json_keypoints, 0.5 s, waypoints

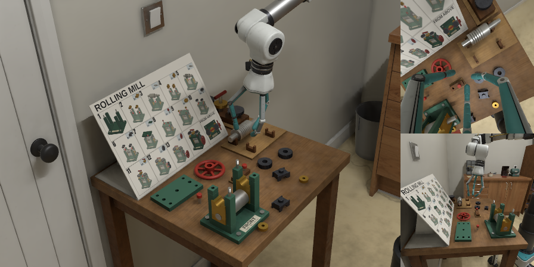R 499 -221 125, 16 -2 -99, -98 -8 -15, 38, tips 0 -41 200, 16 9 200, -16 9 199. Base. Camera 198 1083 972, 28 -79 -54, -95 -30 -6
{"arm": {"points": [480.0, -217.9, 243.7, 527.4, -218.2, 129.6, 470.1, -223.2, 120.7], "thumb": [0.0, -40.7, 199.8], "index": [15.6, 8.6, 199.7], "middle": [-15.7, 8.6, 199.5]}, "base": [0.0, 0.0, 0.000]}

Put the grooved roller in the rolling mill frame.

{"arm": {"points": [498.2, -327.0, 196.2, 549.0, -348.8, 85.8, 496.5, -327.0, 72.8], "thumb": [0.0, -40.5, 199.8], "index": [15.7, 8.5, 199.8], "middle": [-15.8, 8.4, 199.6]}, "base": [0.2, -0.3, 0.000]}
